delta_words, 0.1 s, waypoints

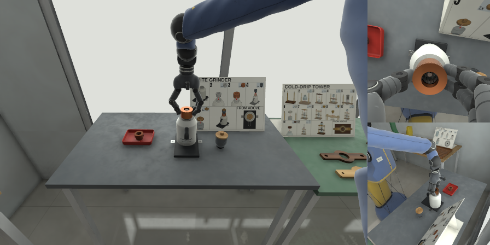R 11 397 718, 0 100 0, 100 0 9, 48, tips 0 -35 176, 15 35 177, -15 35 178. Base. Camera 584, 0 54 84, 100 0 0

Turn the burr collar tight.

R near 1 tipnear 1 cw 47 close 14t500531489i500475493m500474493 B500500499
